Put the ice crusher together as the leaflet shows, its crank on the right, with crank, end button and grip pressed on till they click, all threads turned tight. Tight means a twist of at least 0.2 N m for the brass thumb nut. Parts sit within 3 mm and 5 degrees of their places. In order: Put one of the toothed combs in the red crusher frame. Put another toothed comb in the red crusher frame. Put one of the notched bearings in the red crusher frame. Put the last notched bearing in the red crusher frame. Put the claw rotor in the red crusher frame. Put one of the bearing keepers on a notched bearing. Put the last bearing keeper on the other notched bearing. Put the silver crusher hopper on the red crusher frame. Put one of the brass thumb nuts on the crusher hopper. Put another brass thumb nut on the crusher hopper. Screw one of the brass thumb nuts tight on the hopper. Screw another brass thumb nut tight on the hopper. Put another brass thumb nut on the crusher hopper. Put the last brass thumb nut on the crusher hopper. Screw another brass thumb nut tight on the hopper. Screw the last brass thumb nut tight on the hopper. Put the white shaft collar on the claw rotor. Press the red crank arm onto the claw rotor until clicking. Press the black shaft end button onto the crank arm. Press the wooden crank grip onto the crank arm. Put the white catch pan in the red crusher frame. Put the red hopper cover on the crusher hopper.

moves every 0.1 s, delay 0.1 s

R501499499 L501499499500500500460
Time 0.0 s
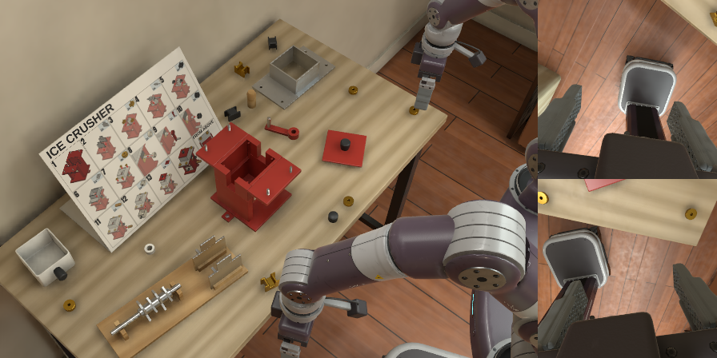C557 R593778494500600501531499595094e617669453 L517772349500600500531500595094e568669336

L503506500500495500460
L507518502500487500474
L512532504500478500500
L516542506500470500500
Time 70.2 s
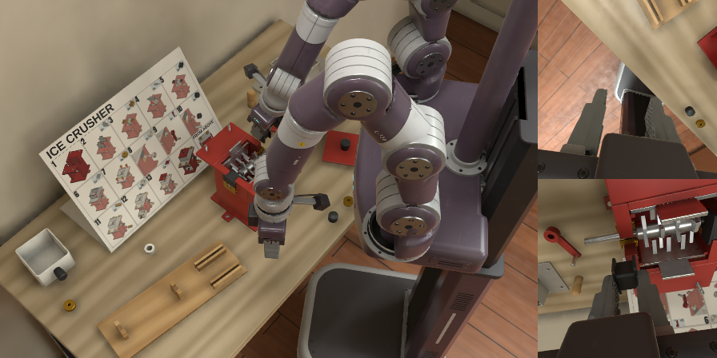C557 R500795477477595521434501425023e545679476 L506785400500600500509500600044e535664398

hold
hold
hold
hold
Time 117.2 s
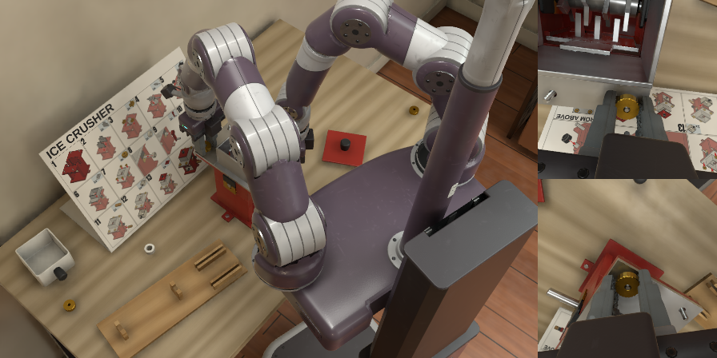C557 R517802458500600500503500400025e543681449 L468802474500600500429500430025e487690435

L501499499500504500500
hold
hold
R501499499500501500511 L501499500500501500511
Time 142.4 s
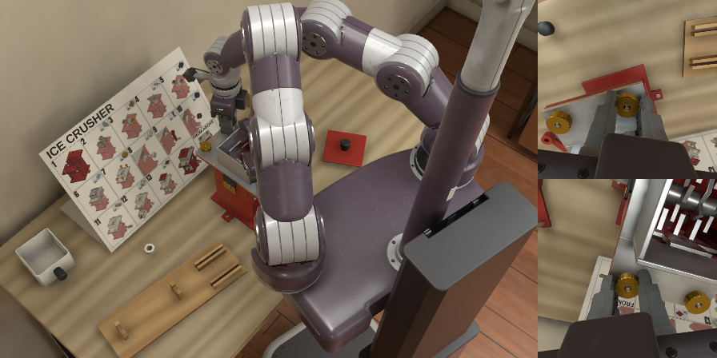C557 R481802488500600500477500403025e530702464 L504801443500600499407500464024e506675431

R502500499500500500510 L501500500500500500510
R502500499500499500508 L501500500500500500509
R501499500500499500500
hold
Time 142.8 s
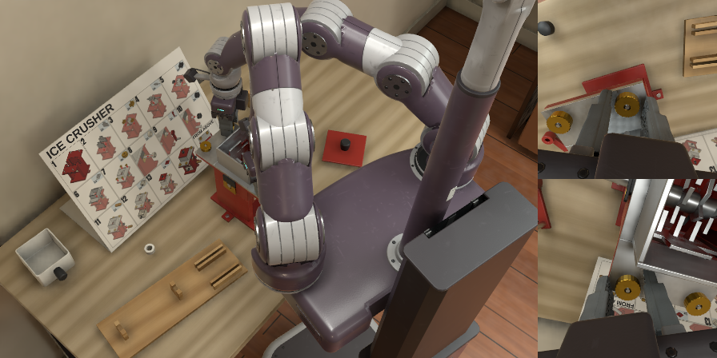C557 R481803488500600500477500403034e530702464 L504801443500600500407500465033e506675431

R500499499500487500500 L501499499500486500500
R500499499500463500500 L501499499500462500500
R500498499500446500500 L500499499500446500500
R501498500500441501500 L500499499500441501500
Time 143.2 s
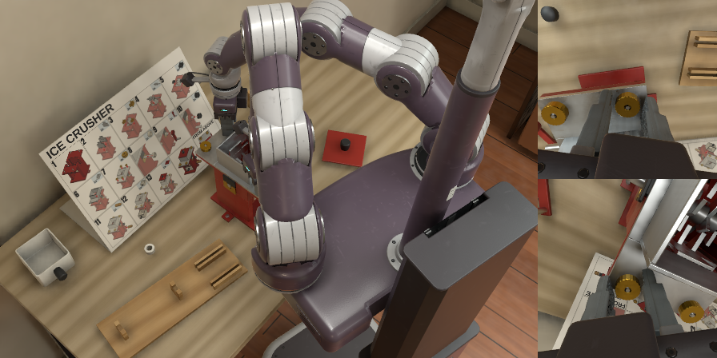C557 R481803488500600500502500400033e530702464 L504801443500600500419500441033e506675431

R501499500499441501500 L501500499500441501500
R501500499499440500500 L501500499500441501500
R501500499500440500500 L501499500499441501500
R500499499500441501500 L501499500499441501500
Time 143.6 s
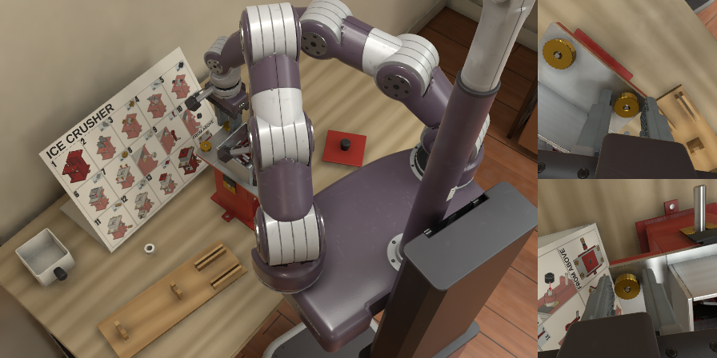C557 R481803488500600500580500440033e530702464 L504801443501600501495501400033e506675431

R501499500500441500500 L501500499499441501500
R501499500500441500500 L501499499500441501500
R501499499499441500500 L501499499500441501500
R501499499499441500500 L501499499499441501500
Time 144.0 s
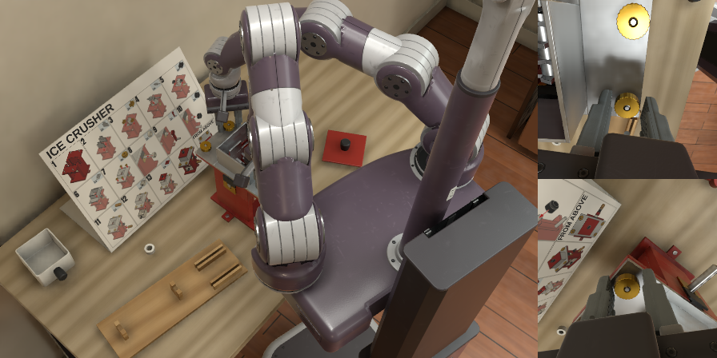C557 R481803488500600500597500525033e530702464 L504801443501600501575500434033e506675431

R501499499500440501500 L501499500499441500500
R500499500500441501500 L501499500499441501500
R500499500500441500500e499501501 L501499500499441501500e503503486
R501500500500441500500 L500499501500441500500e499501492
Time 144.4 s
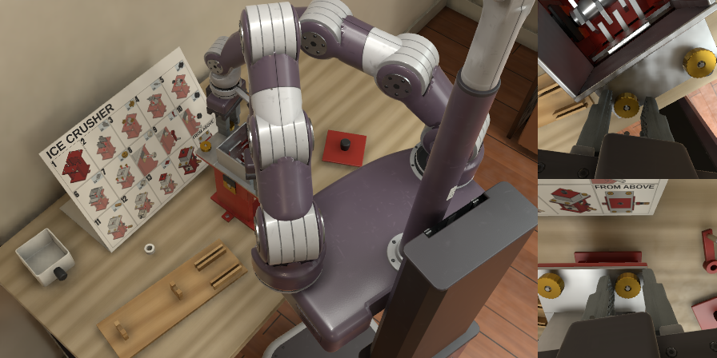C557 R481802488500600500541500591033e530702464 L505802443501600501598499518033e506675433

R502500498500441500500 L500500498499441500500
R500497499500441501500 L500498499499435501500
R501499499500441500500 L501499500499438501500
R501499500500440500500 L501499500499440501500
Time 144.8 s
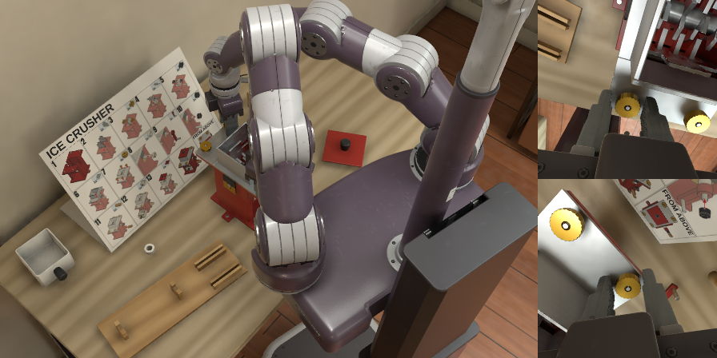C557 R480802488500600500455500589033e530702464 L504801443501600501549499587033e506676431

R501499500500440500500 L501499500499440501500
R501499499500441501500 L501499500500440501500
R501499499500455501467 L501499500500454501467
R501499499500478500500 L501498499500478501500
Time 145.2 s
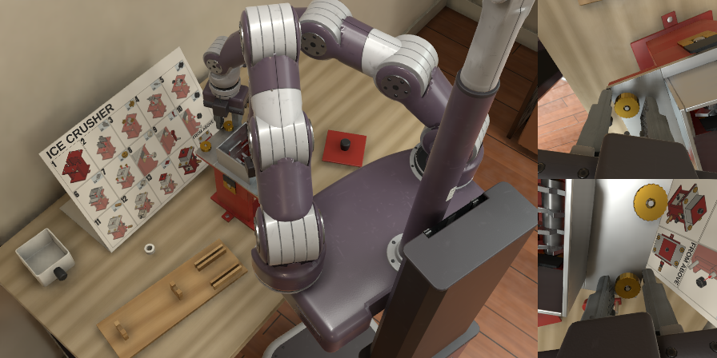C557 R481802488500600500405500530033e530702464 L504802443501600500472500596033e506676431

hold
hold
R501499499500513500500 L501499499500514501500
R501499500500536500500 L501499499500537501500
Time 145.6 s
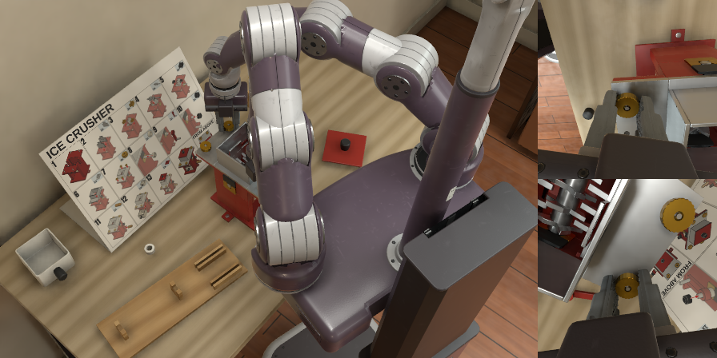C557 R481802488500600500400500500025e530702464 L504801443501600500444500583025e506676431

R501499500500553500500 L501499500500552500500
R501499500500558499500 L501499500500557500500
R501499499500558499500 L501499500500557500500
R501499499500557499500 L501499500500557500500
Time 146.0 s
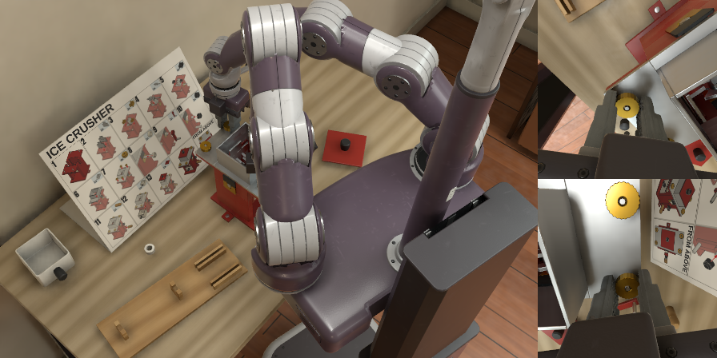C557 R481802488500600500423500564025e530702464 L504802443500600500509500600024e506676431

R501499499500557499500 L501499500500557499500
R501499499500558499500 L501498500500557499500
R501499499500558500500 L501498500499558499500
R501499499500557500500 L501498500499558499500
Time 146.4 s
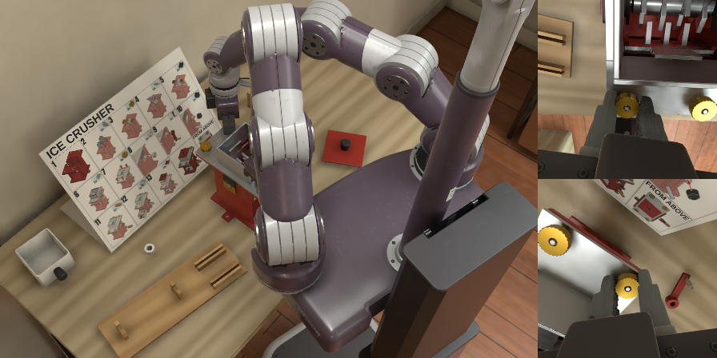C557 R481802488500600500499500600025e530703464 L504802443499600501582500557024e506676431

R501499499500558500500 L501498500499557499500
R501499500501558500500 L501498500499557500500
R501499500501557499500 L501498500500558500500
R501499500500557499500 L501498500500558499500
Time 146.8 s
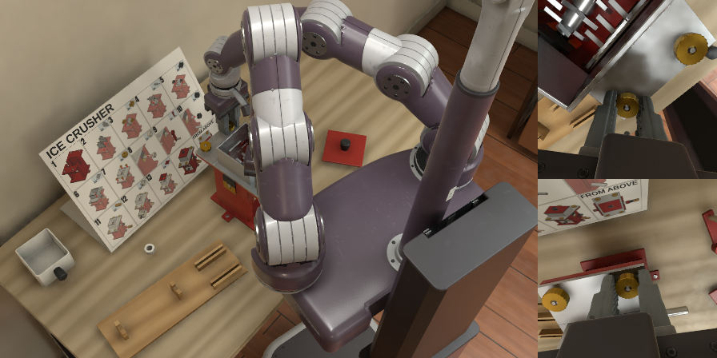C557 R481802488500600500569500573025e530702464 L504802443500600500599500485024e506676431

R501499499500558500500 L501498500499558499500
R501499499501558500500 L501498499499557499500
R501499499501558499500 L501498500500558499500
R501499499500557499500 L501498500500558499500
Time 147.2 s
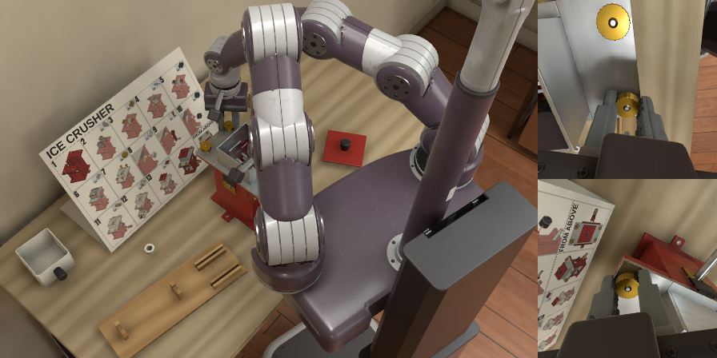C557 R481802488500600500599500484025e530702464 L504802443499600499542500409024e506676431

R501499499500557500500 L501498500500557499500
R501499499500558500500 L501498499500557499500
R501499500500559499500 L501498499500559499500
R501499500500558499500 L501499499500559499500
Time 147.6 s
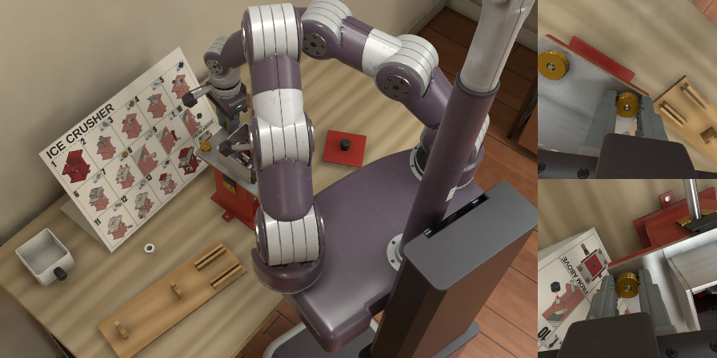C557 R480802488500600500552500414025e530702464 L504802443499600500459499409025e506676431

R501499499501546500500 L501499499500546499500
R501499499501523500500 L501499499500522499500
hold
hold
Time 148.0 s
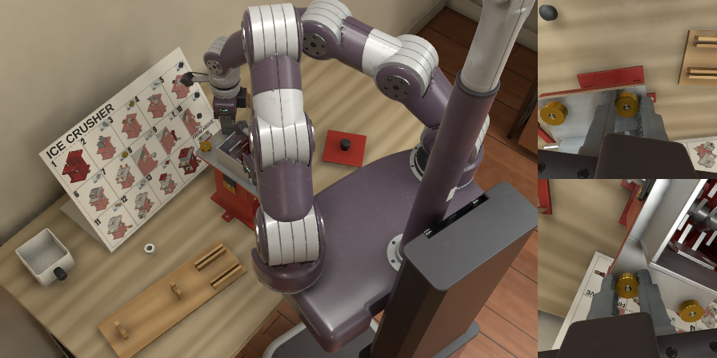C557 R481802488500600500492500400025e530703464 L504801443499600500413499450025e506675431

hold
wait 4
R501499500500508500500 L501499499500508499500
R501499500500514500500 L501499499500514499500
R500499500500510500500 L501499499500511500500
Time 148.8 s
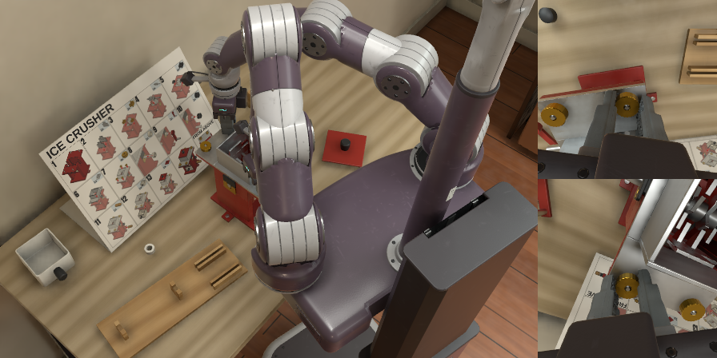C557 R481802488500600500490500401024e530703464 L504801443499600500412500452025e506675431

hold
R500499500500502501500 L501499499
hold
hold
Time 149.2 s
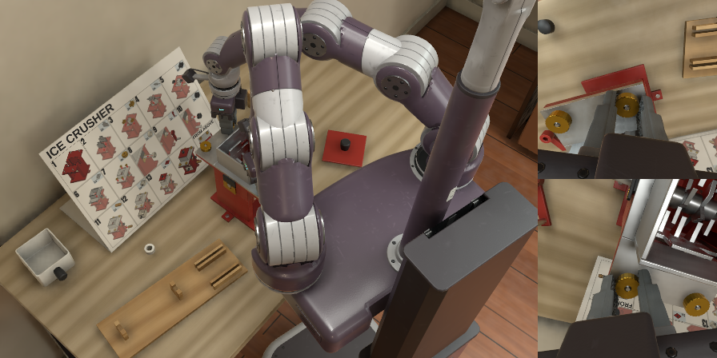C557 R481802488500600500480500402024e530703464 L504801443500600500407500463025e506675431

R501499500500501500512 L501499499500501500511
hold
R501499499 L501499499500500500500
hold
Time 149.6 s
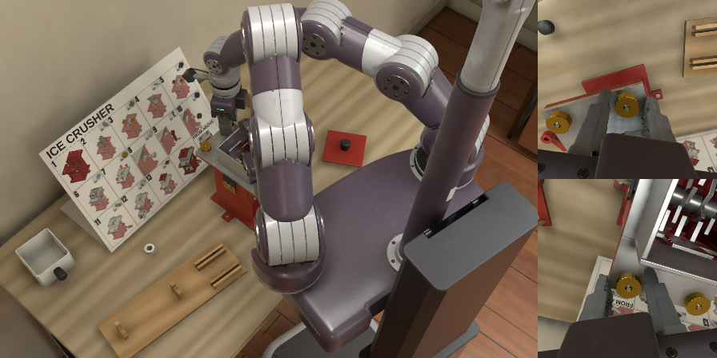C557 R481802488500600500479500402036e530703464 L504801443500600500407500463036e506675431

L501498499500499500500
L500489497500496500500
L496480493500491500508
L484478483500476500500e491483469
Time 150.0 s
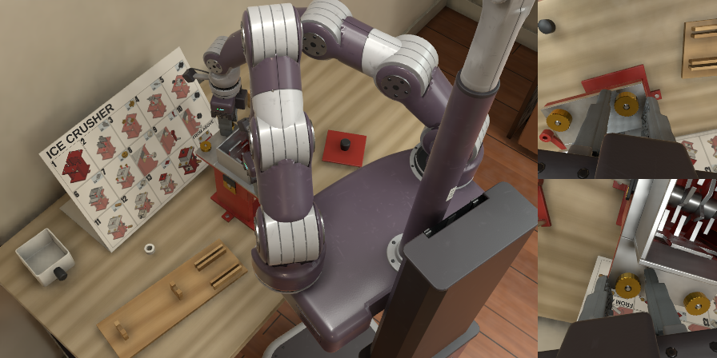C557 R481802488500600500478500402036e530703464 L504799443500600500408500461036e506674429

R500497499 L471483474500462500500
R498488500500500501500 L461492470499453500500
R493478500499498502526 L454501471499448500500
R482474492496492506500 L450508475499447501500
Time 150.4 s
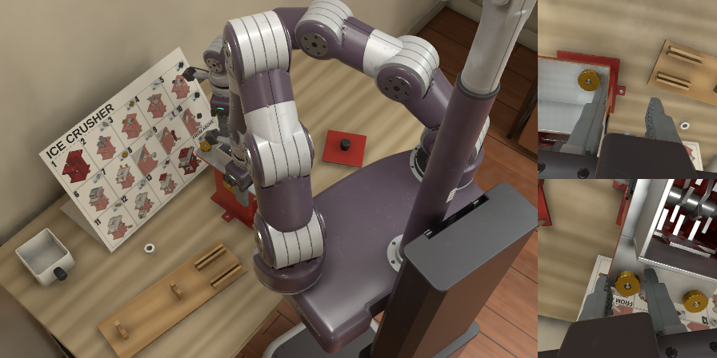C557 R480800488500600500478500402036e530702464 L493793433501600501438501421044e499668416

R470474481495485509500 L449511478499447501500
R464484468495481511500 L447513481499447501500
R463497456495480511500 L445514482499447501500
R464507451495480510500 L444515485499447501500
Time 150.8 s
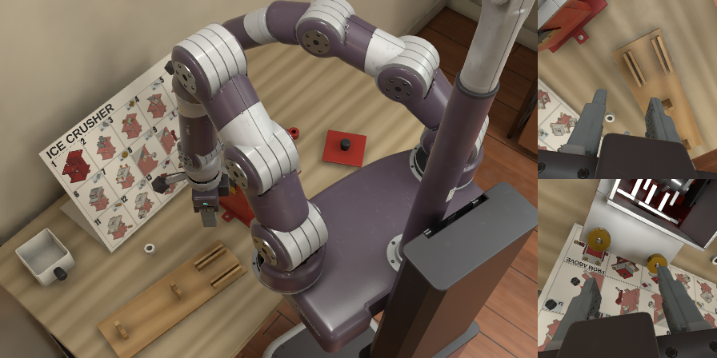C557 R468791481489599493498493400062e530699461 L470797425501600500513500401044e481672412

R465513450496481510500 L443515488499447501500
R467517451496482510500 L442515490499448502500
R469521451497482510500 L442515490499449502500
R471524453497483510500 L443514490499451501500
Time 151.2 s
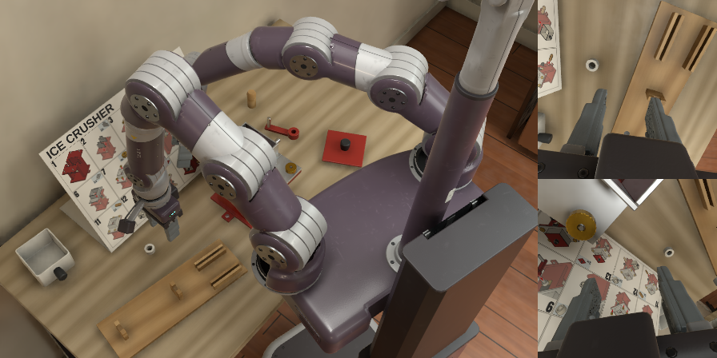C557 R453796460479596483528489405062e523706453 L445804419501600501580499440044e465681408

R472527454497484510500 L443512490499452501500
R473532456497484511500 L442512488499453502500
R476535458497485511500 L442511486499455502500
R480538462497487511500 L445510484499458501500
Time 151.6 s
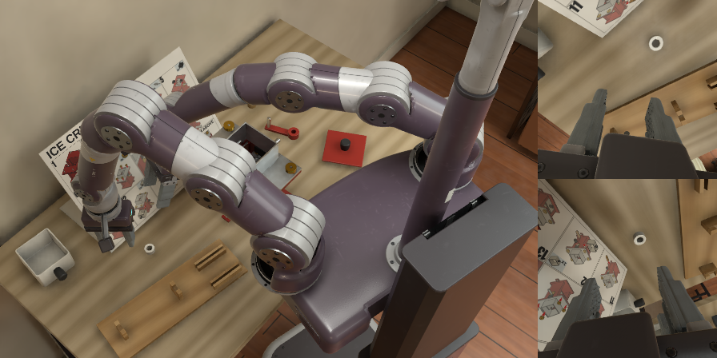C557 R441806442473593475549491413062e516721446 L424809416501600501600499499044e452692403

R484539466498488511500 L450509484499462501500
R490534473498490510500 L459507485500470502500
R496527481498493508500 L469505488500478502500
R500515490 L483502493500487501500
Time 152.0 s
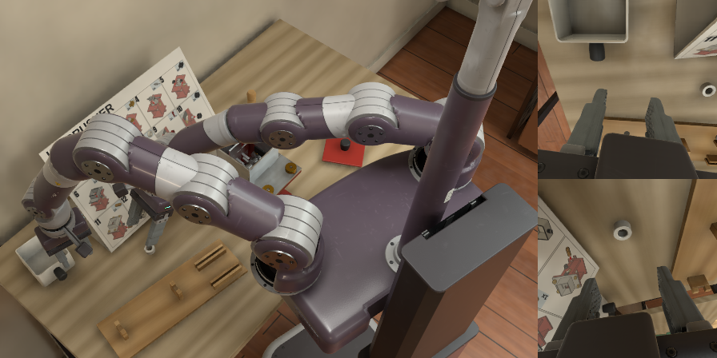C557 R432822427466588466566497425062e513741441 L400813410501600500583499555044e443704397

hold
R502500500500500501500
hold
hold
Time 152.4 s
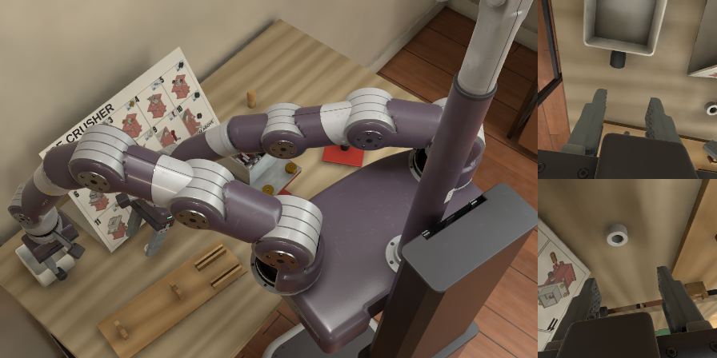C557 R431828423463585463570499428062e513745440 L394814407501600500574499568044e441707396

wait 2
L501499500
R503498500 L501499501
Le503504501
hold
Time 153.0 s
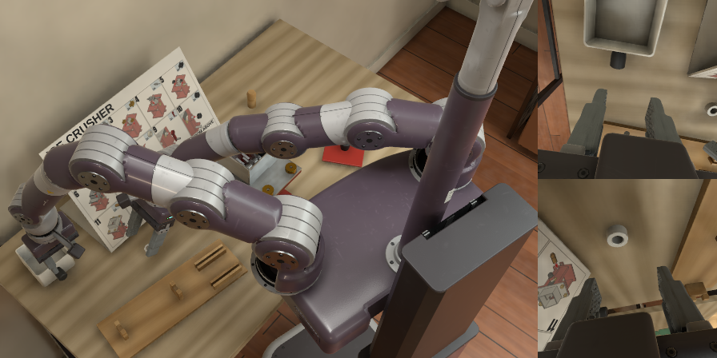C557 R431828423463585463570499428062e513745440 L394815408500600500574499568044e441707396

R502499500
hold
R502500500500500500480
R503506502
R504513504
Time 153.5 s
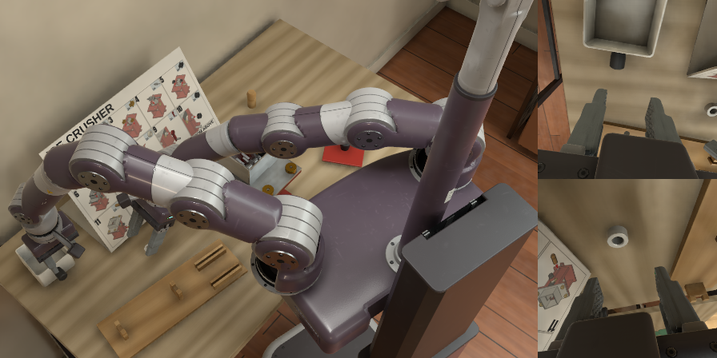C557 R431828423463585463570499428043e514745440 L394815408500600500574499568044e441707396

R505519504
R504522504
R503519502
R502513501e507527500
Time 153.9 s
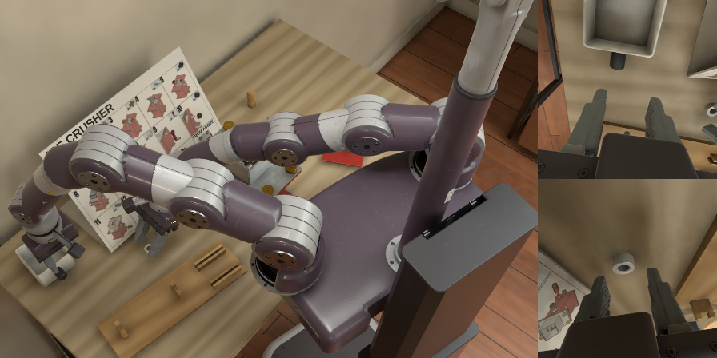C557 R432837425463585463570499428042e514753441 L394815408500600500574499568044e441707396

R502507500
hold
hold
R502498500500500501460
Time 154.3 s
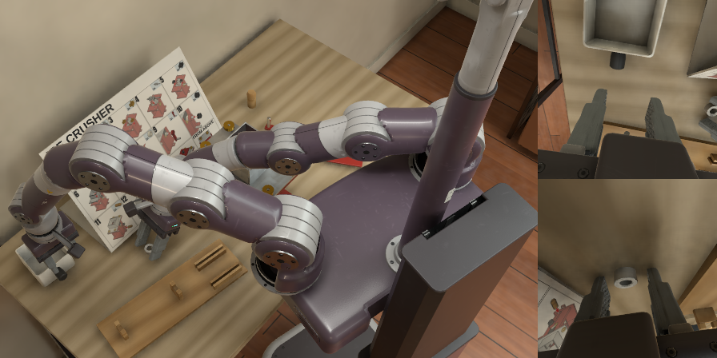C557 R432840425463585463570499428042e516761441 L394815408500600500574499568044e441707396

R502498500500500500460
R502498500500500500460
hold
hold
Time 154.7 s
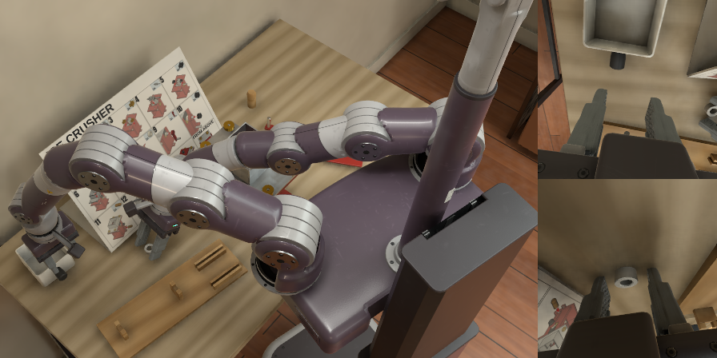C557 R432840425463585463570499428042e516761441 L394815408500600500574499568044e441707396

hold
R503499499500500500460
hold
hold
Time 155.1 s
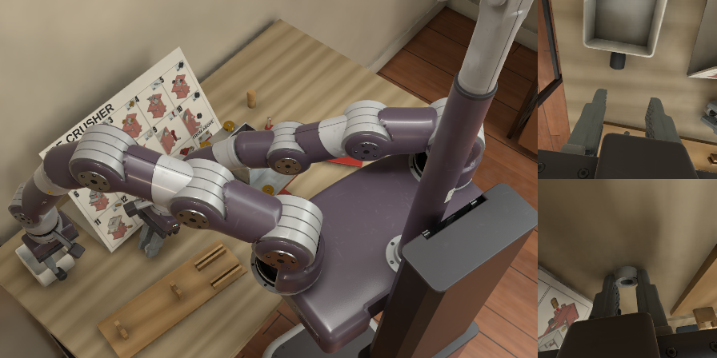C557 R432840425463585463570499428021e516760441 L394815408500600500574499568044e441707396

R502499500
hold
hold
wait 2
R504488502502499500500
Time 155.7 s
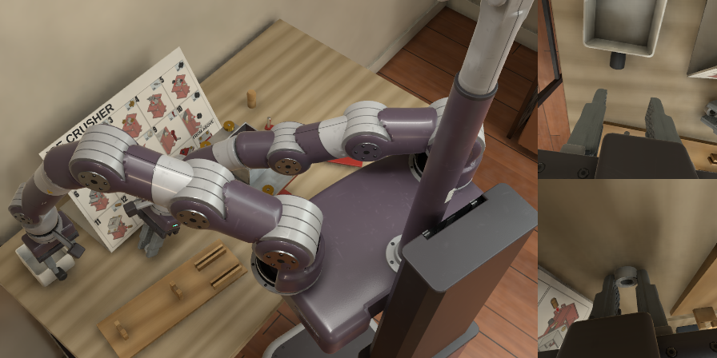C557 R432840425463585463570499428021e516761441 L394815408500600500574499568044e441707396

R507476505505497501500
R514465512511494501500
R521460519518491501500
R526459526524486501500
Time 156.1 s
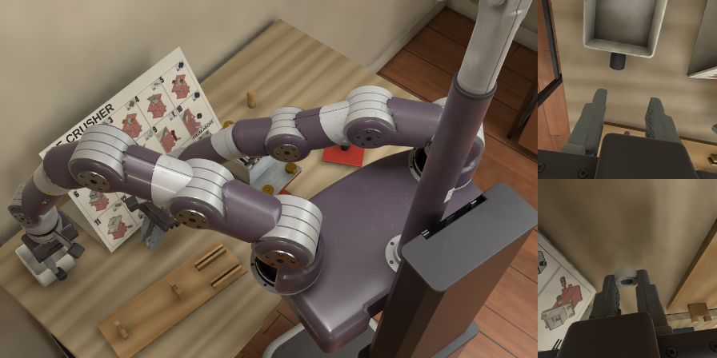C557 R435832428463587468573506432021e516746441 L394815408501600500574499568044e441707396

R527462530529482502500 L502498500
R524464529530477505500
R521465523529472507500
R519466512526467509500
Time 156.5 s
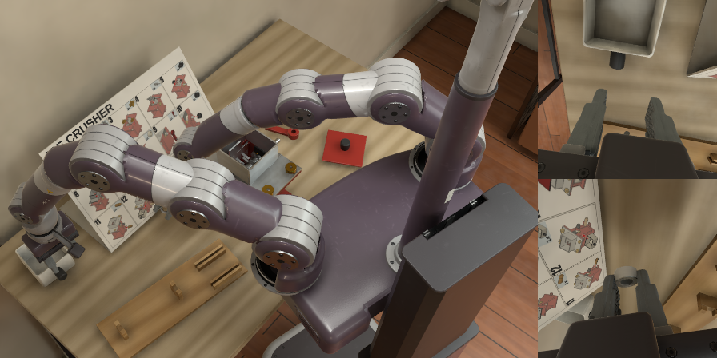C557 R444818439463592491584530455021e521719439 L394815408501600500574499568044e441707396

R517466503523464511500
R514464503519472515500
R511462507515482520500
R511460515513489522500
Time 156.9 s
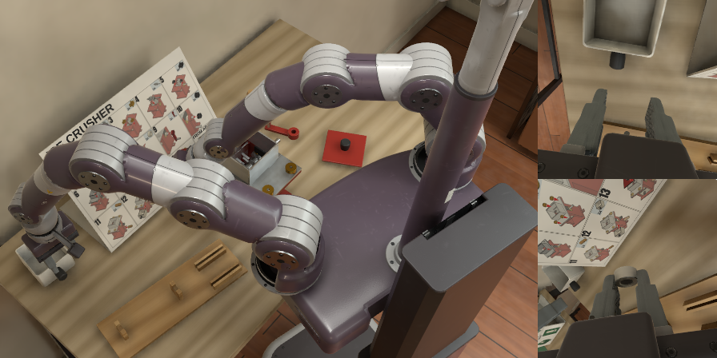C557 R452801443446584504583553516021e532703438 L394815408501600500574499568044e441707396

R513459522514493522500e526479506 Le499502500
R517463529520492519500
R522468535529489515500
R526473541537486510500
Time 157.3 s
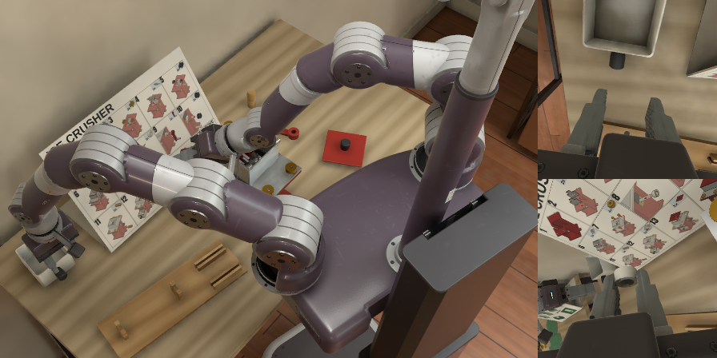C557 R458785452422561511560569542021e544694440 L394815408501600500574499568044e441707396

R529478543541485505500
R530482536540481504500
R531485528537476503500
R535492525533473502500
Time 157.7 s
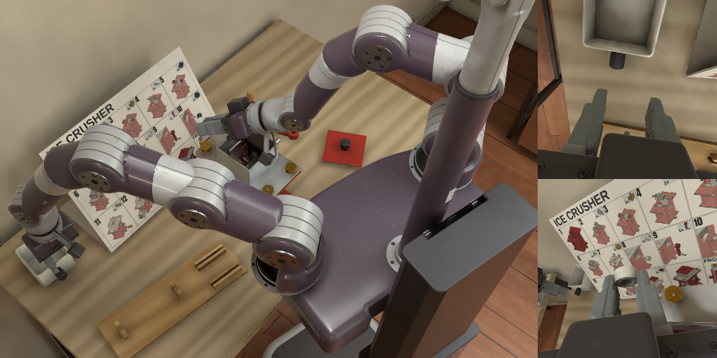C557 R470775468412543519537537585021e554691446 L394815408501600500574499568044e441707396

R539501525528471500500
R542512526521470497500
R543521527515470495500
R542526526510471494500
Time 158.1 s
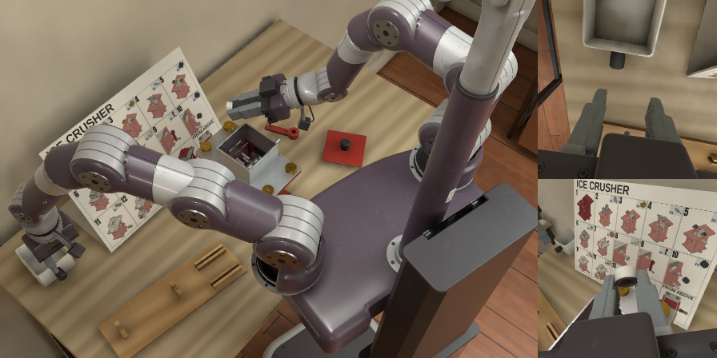C557 R483774477408538502502501600021e562691460 L394815408500600500574499568044e441707396

R541529523505472494500
R539531520502473493500
R537534516500474493500
R532537511499476493500
